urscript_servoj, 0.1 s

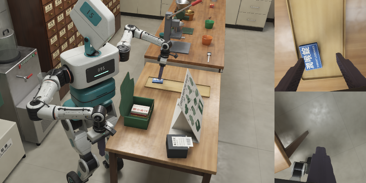R joints 95 48 -91 93 93 -93 -136, 500 -260 942, 0 0 -100, 1 -100 0, 0. L joints 83 135 -93 115 93 -87 17, 95 575 885, -9 -7 -99, 61 -80 0, 74. Torso joints 341. Base. Camera 1353 -806 2033, -60 55 -58, 66 75 2
servoj([1.6620, 0.8335, -1.5864, 1.6165, 1.6311, -1.6166, -2.3686]) # right
rq_move(255) # right
servoj([1.4504, 2.3531, -1.6204, 2.0093, 1.6296, -1.5232, 0.2981]) # left
rq_move(107) # left
set_torso([0.341])
set_base([0.000, 0.000, 0.0000])

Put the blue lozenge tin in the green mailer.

servoj([1.6614, 0.8345, -1.5863, 1.6160, 1.6313, -1.6161, -2.3701]) # right
servoj([1.4182, 2.2833, -1.6484, 1.8572, 1.6753, -1.5760, 0.2606]) # left
set_base([0.000, 0.000, 0.0002])
